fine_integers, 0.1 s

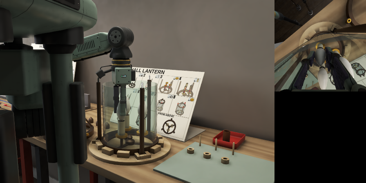R 455 -189 154, 0 0 -100, 93 38 0, 33. Base. Camera -378 -348 367, 98 12 -18, 12 -99 0
45532,-18877,15363,-17514,-26071,-18,3266,0,0,0

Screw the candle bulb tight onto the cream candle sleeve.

45553,-18873,15392,-17514,-26071,-19,4284,-17,4,-1
